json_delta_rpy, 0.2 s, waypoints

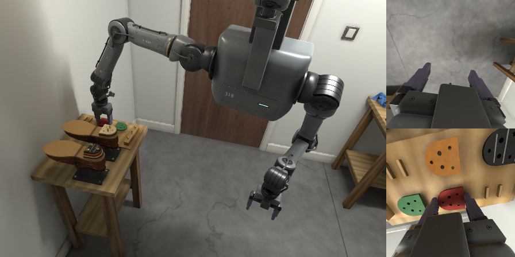R 58 -737 30, 0 0 -100, 15 -99 0, 63. L 260 188 78, 0 0 -100, 0 -100 0, 94. Base. Camera 956 88 1014, -72 -24 -65, -39 92 9

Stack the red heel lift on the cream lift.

{"right": {"position": {"x": 0.0, "y": 0.0, "z": 3.0}, "grip": 0.57}, "base": {"forward": -0.1, "left": 0.0, "turn_left": 0.0}}
